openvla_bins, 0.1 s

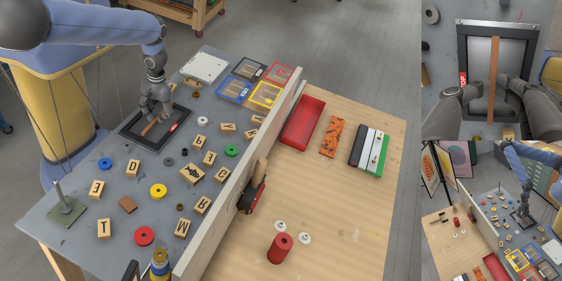R -199 -89 1267, -10 65 75, -88 -40 24, 9, tips 0 -15 177, 15 17 178, -15 17 178. Base. Camera 938, 11 -67 -73

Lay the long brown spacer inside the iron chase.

128 129 129 128 128 128 0 128 128 128 128 128 128 128 128 128 128 128 128
